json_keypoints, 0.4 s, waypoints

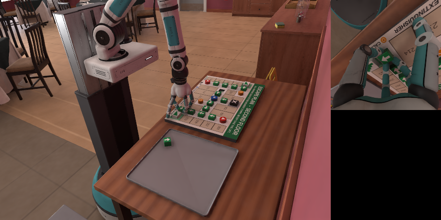R 365 123 34, 0 0 -100, 99 11 0, 30, tips 0 -22 147, 89 -29 145, 14 19 146, -14 19 146, -89 -29 145. Base. Camera 956 -676 689, -55 63 -55, 78 61 -9
{"arm": {"points": [365.0, 123.7, 153.7, 339.8, 120.8, 33.8, 389.9, 126.2, 33.7], "thumb": [0.0, -22.1, 146.6], "index": [88.9, -29.0, 144.7], "middle": [13.7, 19.3, 146.1], "ring": [-13.8, 19.4, 145.8], "little": [-88.9, -29.4, 144.9]}, "base": [0.0, 0.0, 0.000]}

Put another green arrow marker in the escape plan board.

{"arm": {"points": [365.1, 123.4, 161.3, 334.2, 119.9, 41.4, 395.5, 126.4, 41.3], "thumb": [0.0, -29.8, 146.7], "index": [91.9, -30.0, 143.7], "middle": [18.0, 24.7, 146.4], "ring": [-18.4, 24.8, 146.0], "little": [-91.8, -30.4, 143.9]}, "base": [-0.1, -0.1, 0.000]}
